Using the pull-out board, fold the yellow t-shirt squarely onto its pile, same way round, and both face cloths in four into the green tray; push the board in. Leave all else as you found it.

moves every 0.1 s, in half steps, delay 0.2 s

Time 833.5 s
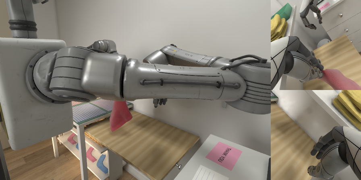C516 R530568427500600500549500587026t515530634i525571635m506572635r489572631e565519331 L481556478500600500417500556000t517457635i526444636m504447635r489449631e381533512

L500504500500530500500t506457476
L500504500500530500500t506457476
L500504500500530500500t506457476
L500504500500532500500t506457476
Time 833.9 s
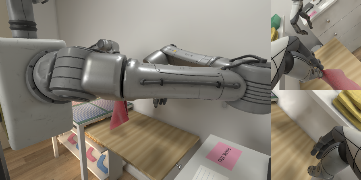C516 R530568427500600500549500587026t515530634i525571635m506572635r489572631e565519331 L482557478500600499431500573000t517457635i526444636m504447635r489449631e384533512

L500502500500530500500t506457476
L500500500502518501500t506457476
Lt506457476
Lt506457476
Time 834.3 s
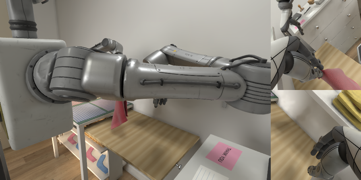C516 R530568427500600500549500587026t515530634i525571635m506572635r489572631e565519331 L482558478500600499448501585000t517457635i526443636m504447635r489449631e389534511

Lt506457476
L499498498500500500500t506457476
Lt506457476
Lt506457476
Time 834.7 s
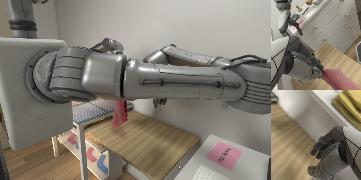C516 R530568427500600500549500587026t515530634i525571635m506572635r489572631e565519331 L482558478500600500449500586000t517457635i526443636m504447635r489449631e390534511

Lt506457476
Lt506457476
Lt506457476
Lt506457476
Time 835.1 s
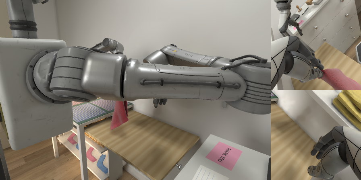C516 R530568427500600500549500587026t515530634i525571635m506572635r489572631e565519331 L482558478500600500449500586000t517457635i526443636m504447635r489449631e390534511

Lt506457476
Lt506457476
Lt506457476
Lt506457476
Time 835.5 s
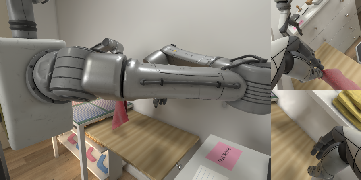C516 R530568427500600500549500587026t515530634i525571635m506572635r489572631e565519331 L482558478500600500449500586000t517457635i526443636m504447635r489449631e390534511

Lt506457476
Lt506457476
Lt506457476
Lt506457476
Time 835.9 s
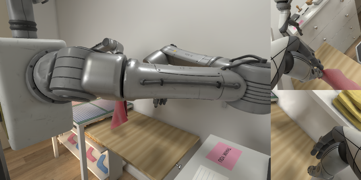C516 R530568427500600500549500587026t515530634i525571635m506572635r489572631e565519331 L482558478500600500449500586000t517457635i526443636m504447635r489449631e390534511

Lt506457476
Lt506457476
Lt506457476
Lt506457476
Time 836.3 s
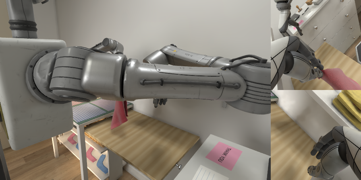C516 R530568427500600500549500587026t515530634i525571635m506572635r489572631e565519331 L482558478500600500449500586000t517457635i526443636m504447635r489449631e390534511

Lt506457476
Lt506457476
Lt506457476
Lt506457476
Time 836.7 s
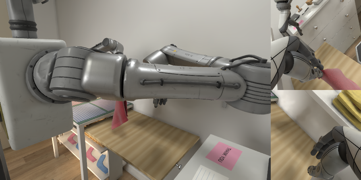C516 R530568427500600500549500587026t515530634i525571635m506572635r489572631e565519331 L482558478500600500449500586000t517457635i526443636m504447635r489449631e390534511

Lt506457476
Lt506457476
Lt506457476
Lt506457476
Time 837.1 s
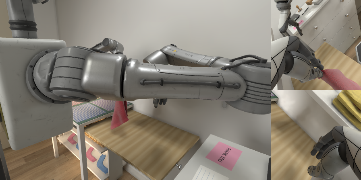C516 R530568427500600500549500587026t515530634i525571635m506572635r489572631e565519331 L482558478500600500449500586000t517457635i526443636m504447635r489449631e390534511

Lt506457476
Lt506457476
Lt506457476
Lt506457476
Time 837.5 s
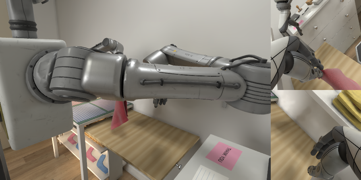C516 R530568427500600500549500587026t515530634i525571635m506572635r489572631e565519331 L482558478500600500449500586000t517457635i526443636m504447635r489449631e390534511

Lt506457476
Lt506457476
Lt506457476
Lt506457476
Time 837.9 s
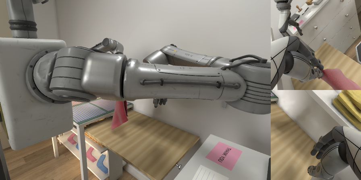C516 R530568427500600500549500587026t515530634i525571635m506572635r489572631e565519331 L482558478500600500449500586000t517457635i526443636m504447635r489449631e390534511

Lt506457476
Lt506457476
Lt506457476
Lt506457476
Lt506457476
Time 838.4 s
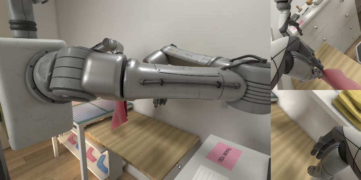C516 R530568427500600500549500587026t515530634i525571635m506572635r489572631e565519331 L482558478500600500449500586000t517457635i526443636m504447635r489449631e390534511

Lt506457476
Lt506457476
Lt506457476
Lt506457476
Lt506457476
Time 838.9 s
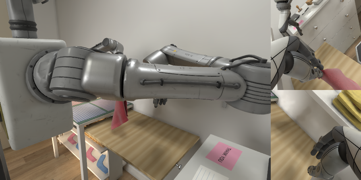C516 R530568427500600500549500587026t515530634i525571635m506572635r489572631e565519331 L482558478500600500449500586000t517457635i526443636m504447635r489449631e390534511

Lt506457476
R493504504505502503500t499496500i500504500m500504500r500504500 L499498498500506500500t506457476
R482512514510504511500t499495500i500505500m500505500r500505500 L500498494500512500500t506457476
R477518519512506518500 L502498492500518500500t506457476
R476520521513506520500 L502496492500520500500t506457476
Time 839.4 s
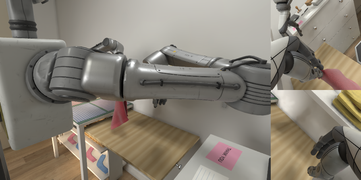C516 R529569428498600502550499587030t515528634i525574635m507574635r488575631e565520331 L482558478500600500451500587000t517457635i526443636m504447635r489449631e391534511

R474520520515508520500 L502496492500520500500t506457476
R472520520515508520500 L503496490500520500500t506457476
R472520520516508519500 L502498492500518500500t506457476
R474520522516506519500 L502496492500518500500t506457476
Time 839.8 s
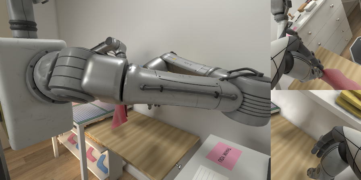C516 R524573433484598512554499584035t514525634i525576635m507576635r488577631e564527331 L483558477500600500463500593000t517456635i526443636m504447635r489449631e395534511

R474520522516506519500 L502496492500520500500t506458476
R474520520515506520500 L502496492500520500500t506458476
R474522520515508520500 L501498490500520500500t506458477
R474522522515508520500 L501498490500520500500t506458477
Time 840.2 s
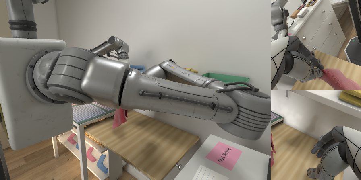C516 R518578438472593523558497581036t514525634i525576635m507576635r488577631e563535331 L484557475500600500477500597000t517456635i526443637m504447635r489449631e400534510

R474520522516508519500 L502496492502518501500t506458477
R474520522516506519500 L502496492502518501500t506458477
R472522520516506519500 L502496492500520500500t506458477
R472522520515508520500 L502498492500520500500t506458477
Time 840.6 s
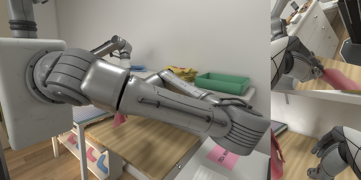C516 R512582443460585535563498578036t514525634i525576635m507576635r488577631e561545331 L485557474500600500490500600000t517456635i526443637m504447635r489449631e404534509

R472522520513508520500 L502496492500520500500t506458477e524490496
R474522522514506518500 L500496492500518500500t506458477e521482497
R472522522516506519500 L500496492500518500500t506458477e517482498
R472520522516508519500 L500498492500518500500t506458477i493526487e521480497
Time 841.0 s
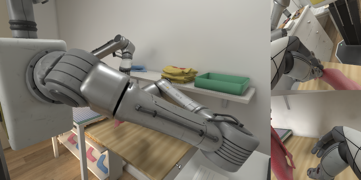C516 R507586448451575545567499575036t514525634i525576635m507576635r488577631e557556330 L485557472500600500505500600000t518455635i526443637m504447635r489449631e409533509

R480516515511506515500 L502496492500514500500t506459477e517482498
L501498496500508500500t506459477
Lt506459477
R496498499 L496498499t506459477
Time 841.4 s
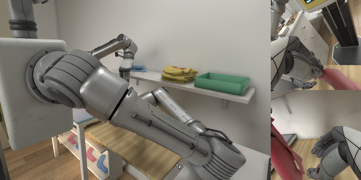C516 R502590453445565553570501572036t514525634i525576635m507577635r488577631e552567330 L486556471500600500515500599000t518455635i526443637m504447635r489449631e412529508

Lt506459477
Lt506459477
Lt506459477
R498498499 Lt506459477
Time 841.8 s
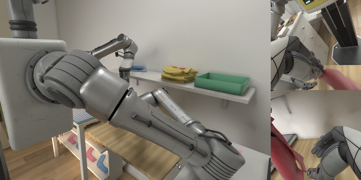C516 R502590453445564553570501572036t514525634i525576635m507577635r488577631e551567330 L486556471500600500516500599000t518455635i526443637m504447635r489449631e412529508

Lt506459477
Lt506459477
R498498499 Lt506459477
Lt506459477
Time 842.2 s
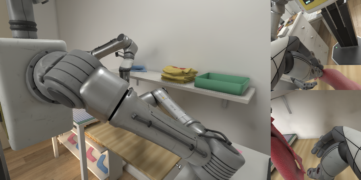C516 R502590453445564553570501572036t514525634i525576635m507577635r488577631e551567330 L486556471500600500516500599000t518455635i526443637m504447635r489449631e412529508

Lt506459477
Lt506459477
Lt506459477
Lt506459477
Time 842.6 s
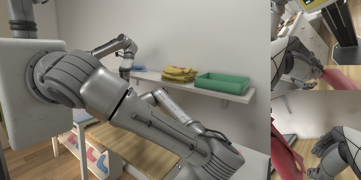C516 R502590453445564553570501572036t514525634i525576635m507577635r488577631e551567330 L486556471500600500516500599000t518455635i526443637m504447635r489449631e412529508

Lt506459477
Lt506459477
Lt506459477
Lt506459477
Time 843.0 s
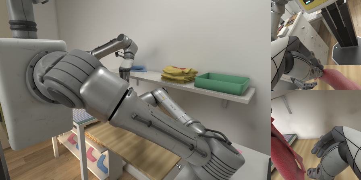C516 R502590453445564553570501572036t514525634i525576635m507577635r488577631e551567330 L486556471500600500516500599000t518455635i526443637m504447635r489449631e412529508

Lt506459477
Lt506459477
Lt506459477
Lt506459477
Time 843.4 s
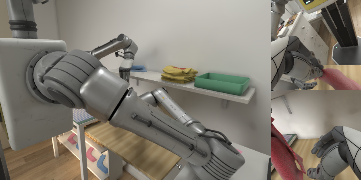C516 R502590453445564553570501572036t514525634i525576635m507577635r488577631e551567330 L486556471500600500516500599000t518455635i526443637m504447635r489449631e412529508

Lt506459477
Lt506459477
Lt506459477
Lt506459477
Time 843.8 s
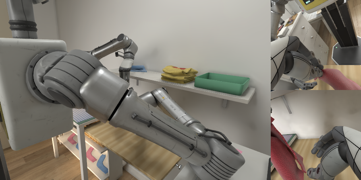C516 R502590453445564553570501572036t514525634i525576635m507577635r488577631e551567330 L486556471500600500516500599000t518455635i526443637m504447635r489449631e412529508

Lt506459477
Lt506459477
R492504506501502498500 Lt506459477
R485512517501506498500 Lt506459477
R481520524499510498500 Lt506459477
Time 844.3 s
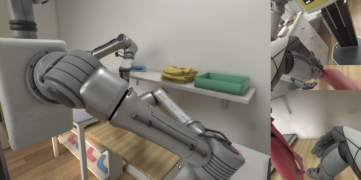C516 R502590453445565553570500572036t514525634i525576635m507577635r488577631e551567330 L486556471500600500516500599000t518455635i526443637m504447635r489449631e412529508

R498498499500500500500 Lt506459477
Lt506459477
Lt506459477
Lt506459477
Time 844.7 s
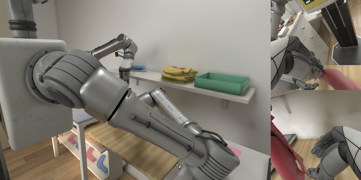C516 R501591454446565554571500571036t514525634i525576635m507577635r488577631e550570332 L486556471500600500516500599000t518455635i526443637m504447635r489449631e412529508

Lt506459477
Lt506459477
Lt506459477
Lt506459477
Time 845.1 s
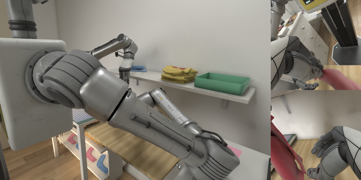C516 R501591454446565554571500571036t514525634i525576635m507577635r488577631e550570332 L486556471500600500516500599000t518455635i526443637m504447635r489449631e412529508

Lt506459477
Lt506459477
Lt506459477
Lt506459477
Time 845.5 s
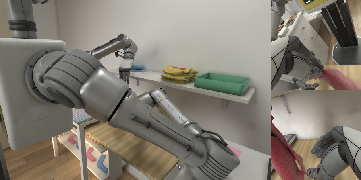C516 R501591454446565554571500571036t514525634i525576635m507577635r488577631e550570332 L486556471500600500516500599000t518455635i526443637m504447635r489449631e412529508

Lt506459477
Lt506459477
Lt506459477
Lt506459477
Lt506459477
Lt506459477
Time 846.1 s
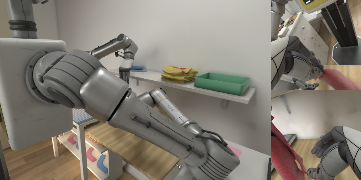C516 R501591454446565554571500571036t514525634i525576635m507577635r488577631e550570332 L486556471500600500516500599000t518455635i526443637m504447635r489449631e412529508

Re514474508 Lt506459477
Re533440517 Lt506459477
Re541418527 Lt506459477
Re540412529 Lt506459477
Re535412532 Lt506459477
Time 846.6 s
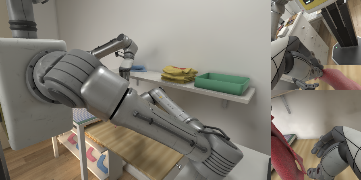C516 R501591455446565554571500571036t514525634i525576635m507577635r488577631e553564334 L486556471500600500516500599000t518455635i526443637m504447635r489449631e412528508

Re530412535 Lt506459477
Re523416539 Lt506459477
Re516430533 Lt506459477
Lt506459477
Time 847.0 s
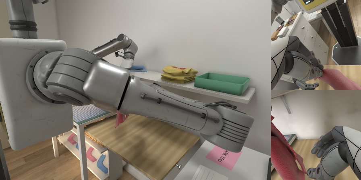C516 R501591454446565554571500570036t514525634i525576635m507577635r488577631e560547339 L486556471500600500516500599000t518455635i526443637m504447635r489449631e412529508

Lt506459477
Lt506459477
Lt506459477
Lt506459477
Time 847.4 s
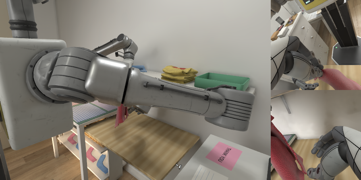C516 R501591454446565554571500570036t514525634i525576635m507577635r488577631e562538343 L486556471500600500516500599000t518455635i526443637m504447635r489449631e412528508

Lt506459477
Lt506459477
Lt506459477
Lt506459477
L499498498t506459477
L499496496t506459477
L502494494t506459477
L502492494t506459477
L502492492t506459477
